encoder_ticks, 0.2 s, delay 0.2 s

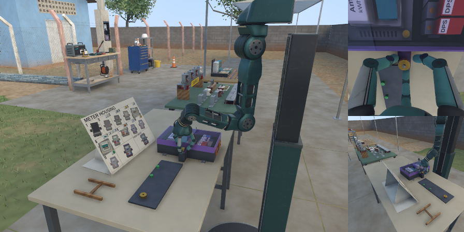R joints -33 -7 118 -40 -91 -129, 355 75 74, 0 -12 -99, -87 48 -6, 38, tips 0 -28 153, 23 13 152, -24 14 152. Torso joints 795. Base. Camera 7 1110 646, 34 -88 -34, -93 -36 0
1676,1972,3392,1594,1009,585,38,0,-28,153,23,13,152,-24,14,152,795,0,0,2048

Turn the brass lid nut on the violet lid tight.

1618,2013,3350,1573,972,627,38,0,-27,152,24,13,152,-24,14,152,795,0,0,2048
